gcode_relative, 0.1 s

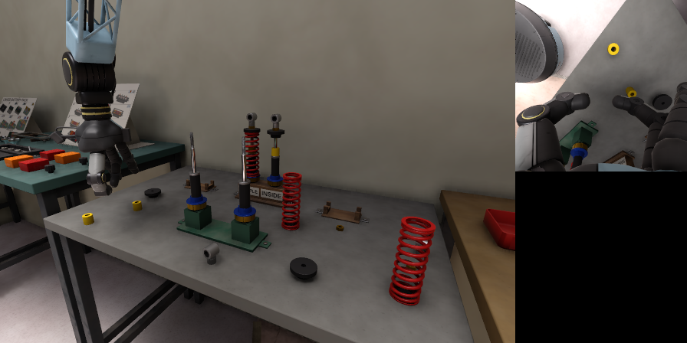R 585 335 102, 1 0 -100, 84 54 1, 35, tips 0 -30 158, 30 124 157, 0 28 160, -30 123 158. Camera 141 -244 343, 89 35 -30, 37 -93 0

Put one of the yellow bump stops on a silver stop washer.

G91 G1 X-5.2 Y20.4 Z-9.6 A-0.1 B0.1 C-3.1 S35.5
